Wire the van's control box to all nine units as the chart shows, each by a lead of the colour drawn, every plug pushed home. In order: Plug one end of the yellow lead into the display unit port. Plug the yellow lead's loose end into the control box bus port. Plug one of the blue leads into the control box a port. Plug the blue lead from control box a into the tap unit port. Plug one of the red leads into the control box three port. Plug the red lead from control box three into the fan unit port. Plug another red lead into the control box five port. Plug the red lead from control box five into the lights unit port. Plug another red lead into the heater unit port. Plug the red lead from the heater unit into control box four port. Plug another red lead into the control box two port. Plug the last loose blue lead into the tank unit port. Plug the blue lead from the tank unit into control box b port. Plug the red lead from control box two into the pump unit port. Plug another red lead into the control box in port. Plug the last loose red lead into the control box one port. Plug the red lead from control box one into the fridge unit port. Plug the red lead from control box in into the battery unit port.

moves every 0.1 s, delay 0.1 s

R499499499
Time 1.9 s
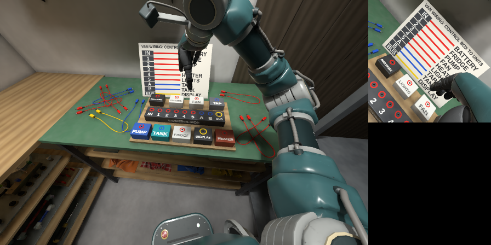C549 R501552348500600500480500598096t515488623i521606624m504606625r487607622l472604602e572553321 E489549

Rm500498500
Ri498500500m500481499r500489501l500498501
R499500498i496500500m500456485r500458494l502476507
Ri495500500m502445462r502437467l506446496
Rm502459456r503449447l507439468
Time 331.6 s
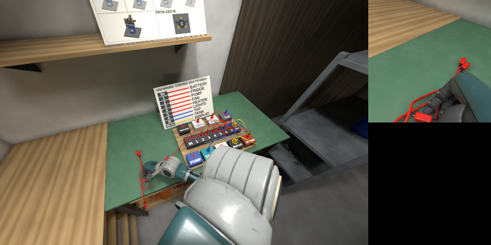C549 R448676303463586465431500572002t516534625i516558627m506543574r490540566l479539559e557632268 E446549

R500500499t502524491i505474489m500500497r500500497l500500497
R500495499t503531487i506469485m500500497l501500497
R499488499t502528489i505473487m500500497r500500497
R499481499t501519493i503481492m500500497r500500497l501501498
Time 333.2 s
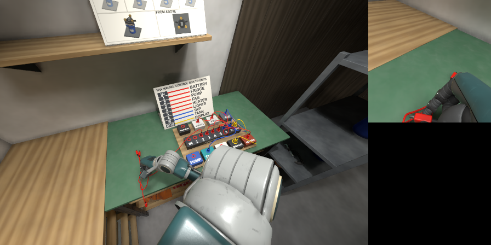C549 R450659304469591471431500573000t515535625i516556626m506544563r490541556l478542551e557632268 E446549

R523482507513503486500t502522491i503477490
R527487509513503486500t503525490i503475488
R528491510512503486500t504527489i505472487
R528494509512502486500t505529487i505469484
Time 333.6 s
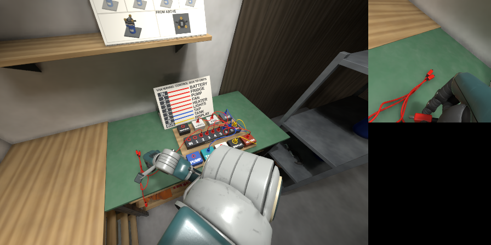C549 R460650309487599490435499576000t515536624i518556626m506545563r490543556l478542551e556632270 E446549

R527495509513502486500
R528495510513502486500i506470485
R528496510512503486500
R527498510512503486500t504525490i505474488
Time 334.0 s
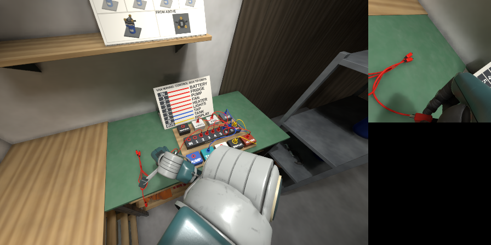C549 R474648314507599509437497578000t515536624i516556626m506545563r490543556l478542551e561630271 E446549

R526499511512503486500t504528488i505471486
R527498510512502485500t504525490i505473488
R529497510512502485500t503517494i503481492
R529498510512502486500t503514496i502484494
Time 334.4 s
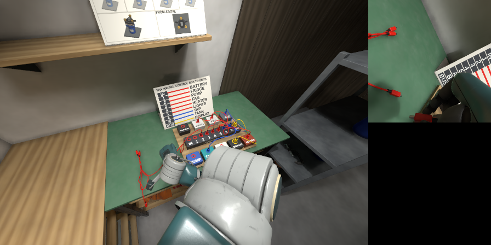C549 R487647320529592526440496580000t515536624i517556626m506545563r490543556l478542551e565627273 E446549

R529500510512502486500
R528502510512502486500
R528505511512502486500t502516495e516488506
R529513511511502486500e517486506
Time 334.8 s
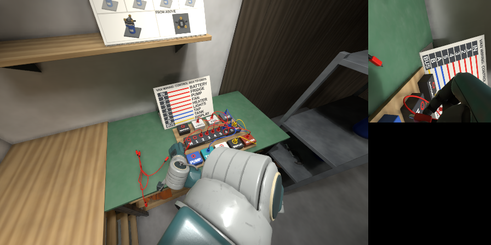C549 R500646325547578540441494581001t515534625i516556626m506545563r490543556l478542551e572622274 E446549

R527520511510502488500e515487503
R517520507506501493500e509492500
R507517502502501497500e503497499
R501510500
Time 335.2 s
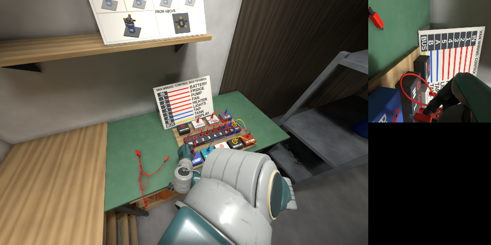C549 R512652330560563549442493581001t515535625i516556626m506545563r490543556l478542551e578617275 E446549

hold
hold
hold
R500503499500500499500
R500505499499500498500
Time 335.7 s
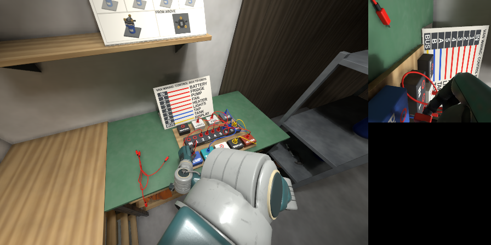C549 R512655330561563548442493582001t515535625i516556626m506545563r490543556l478542551e578617275 E446549

R499505499
R499504499
R499504499
R499504499
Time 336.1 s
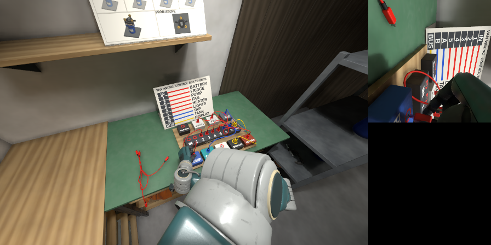C549 R512657330562562548442495582001t515535625i516556626m506545563r490543556l478542551e578618275 E446549

R499503499
hold
R500501500t503519494i503482493r499500500
Rt503521492i504479491
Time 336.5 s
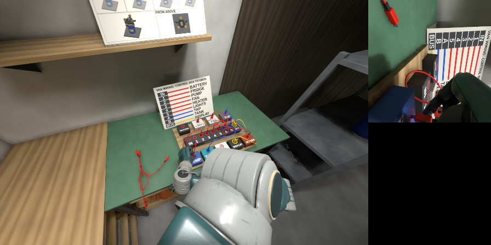C549 R512658330562562548442495582001t515535625i516556626m506545563r490543556l478542551e577618275 E446549

Rt504524491i505476490
Rt504526489i505474488
R500501499501500500500t505528488i506472486
R500501497506500500500t505529487i506471485
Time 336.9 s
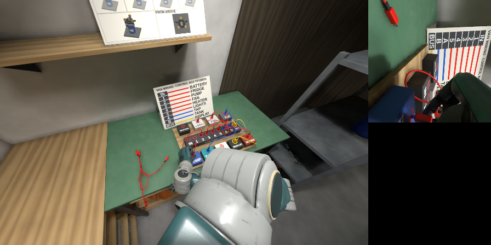C549 R512658330562562548442495582000t515535625i516556626m506545563r490543556l478542551e578618275 E446549

R499502496509500500500t505528488i506471486
R499503497507500500500i506472486
hold
R500503500
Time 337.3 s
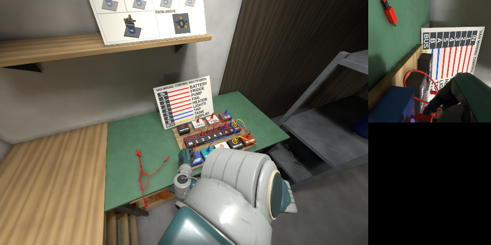C549 R512659329562557554442487581000t515536625i516556626m506545563r490543556l478542551e577619273 E446549

R500504500
R500505499
R500505499
R500505500
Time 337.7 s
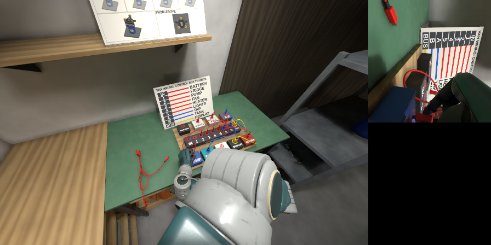C549 R512659329562557554442486581000t514536625i516556626m506545563r490543556l478542551e577619273 E446549

R500506500t506526489i505472487
R500506499
R501506499
R501506499
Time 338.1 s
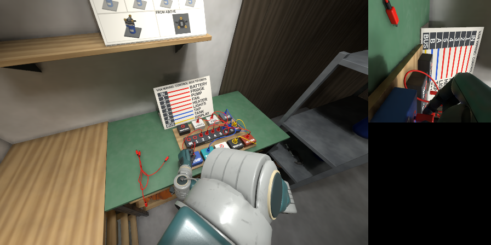C549 R512660330562557554442486581000t512537624i516557626m506545563r490543556l478542551e577619273 E446549

R501506499
R500506499t508525489
R500507499
hold
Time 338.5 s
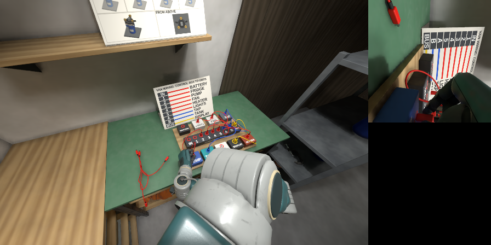C549 R512661330562557554442486581000t512537624i517557627m506545563r490543556l478542551e577619273 E446549

Rt510525490
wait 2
R501502499t508518494i503479492
R501499498t502505498i500494498
R500499499t499500500i500501500
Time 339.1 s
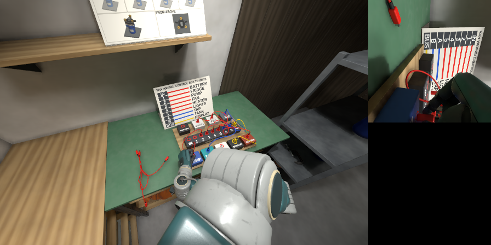C549 R512661330562557554442486581000t512537624i517557627m506545563r490543556l478542551e577619273 E446549

R499499498t499499500i500501500
R494493494t499499500i500502500
R488485490t500498499
R482470488t500494500i499506499m500500502r500499502l500499501e490508500
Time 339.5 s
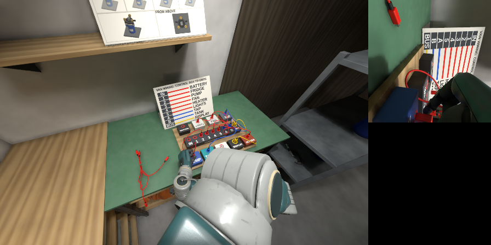C549 R511659328562557554442487581003t512535624i516560627m506545563r490543556l478542551e576619272 E446549

R480457489499500501500t502492500i499508499m500499505r500500504l500498504e486511502
R477453494498500501500i499506499m500499504r500499503l501497504e477517493
R472457500498499501500t502497500m500499507r500498506l501499505e466522489
R463473505498494500500t502499500m500500504r500499504e462521501
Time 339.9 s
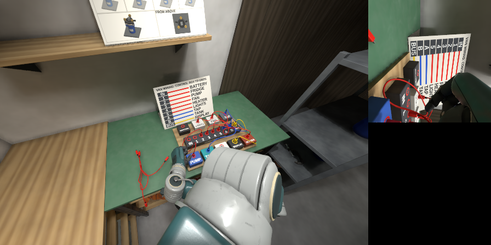C549 R503643324561559553442487581012t513528624i515567626m506544567r490542559l478540554e569625270 E446549

R455493508496488499500m500501504r500500504l500500503e467517514
R455514510495485498500m500500502r500500502e478509518
R461530508495484498500m500500502r500500502l500500502e491503516
R470542505496484499500m500500502e503497514
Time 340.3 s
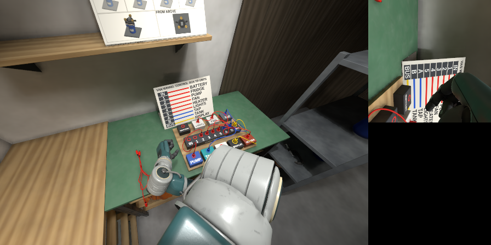C549 R485639328553561558431492572014t515527624i515567626m507544571r490541564l478539558e555632274 E446549

R478549503496484499500i500499500m500500502r500500502
R486552501495484498500l501500501
R492552499496485498500
R497541499497491499500
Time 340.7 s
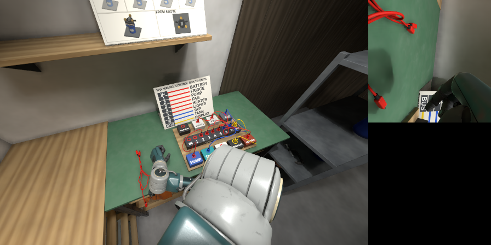C549 R474658330541564565416499554013t515527624i515567626m507543574r490541566l478539559e557631279 E446549

R500527498498496500500
R500513498
hold
hold
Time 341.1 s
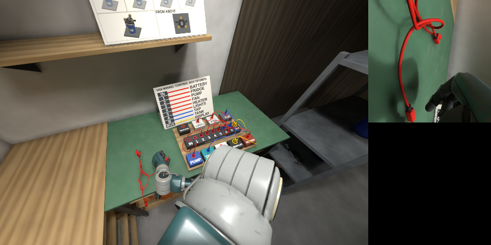C549 R473671330536565567412501547013t515527624i515567626m507543574r490541566l479539560e559630280 E446549

hold
hold
hold
R498506501502505500500
R497512502502508500500
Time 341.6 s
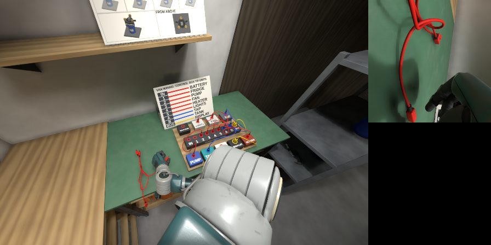C549 R473671330536565567412501547013t515527624i515567626m507543574r490541566l479539560e559630280 E446549

R497513501501506500500
R499511500
R500506500
R500502499
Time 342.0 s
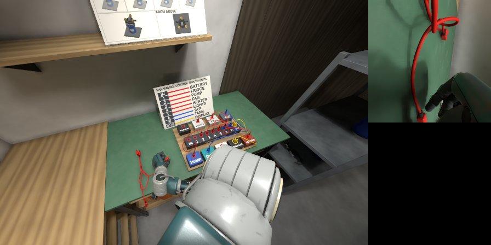C549 R473677331541564565416500554013t515527624i515567626m507543574r490541566l479539560e554632277 E446549

hold
hold
R500500499
R500501499
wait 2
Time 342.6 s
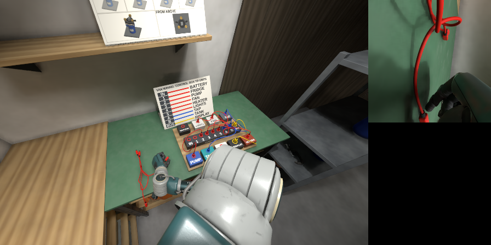C549 R472677331541564565416500554013t515527624i515567626m507543574r490541566l479539560e554632277 E446549

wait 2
Rt500504501i500494500
R500499499500499501500t500504500
Rt501505500i501493500
R500500500t501506500i501493500
Ri501494500
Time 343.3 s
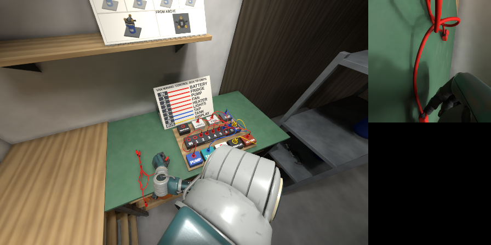C549 R472677331540565565415499553006t515531624i516560626m507543574r490541566l479539560e555632277 E446549

Rt500505500i501493500
R500500499t500502499i500496499
R500499499t501512496i502486495m500500499r500500498l500500499
R500494499t502522491i504477489m500500497r500500497l500500497
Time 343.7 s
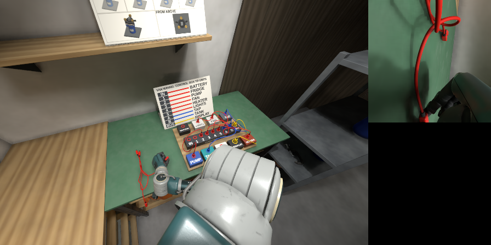C549 R472677331540565565415499553002t515533625i516556627m507543574r490541566l479539560e555632277 E446549

R500488499t502520493i503485493e502499505
R500482499t502517495i501490495m500500497r500500497l501500497e502498506
R499478499t503514496m500500497r500500497l501501498
R500485499t504513496i502487495m500500497l501501498
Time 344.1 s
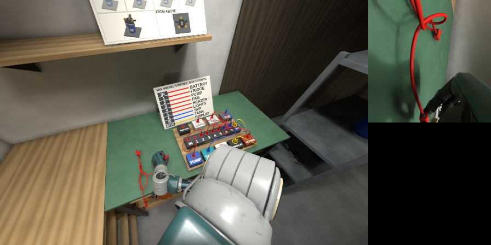C549 R472671331540565565415499553000t514535624i516556626m507544570r490541563l479539556e555631278 E446549

R500495499i503486494m500500497r500500497l500500498
hold
Rm500500497r500501497l500500498
R500499499500500499500
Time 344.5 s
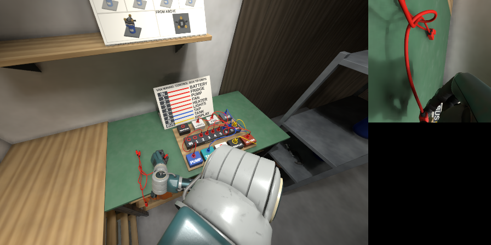C549 R472668331540565565415499553000t515535624i517556626m507544567r490540560l479540554e556631279 E446549

R502495501498497496500i501486495m500500497r500501497l500501498
R504489503495495494500
R508482508490497495500
R512478511486500497500m500501499r500501499l500501499
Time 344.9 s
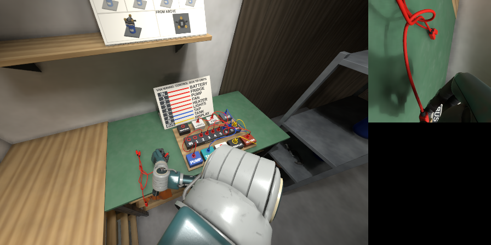C549 R474665332541566563413508549000t515535624i516557626m507544564r490541557l478541552e557630281 E446549

R513478512485504502500t502514495i503485494
R512481511485507506500t502517494i503482493r500502499
R511484510486507508500t503519493i504479491
R510487509487507509500t503522492i504477490
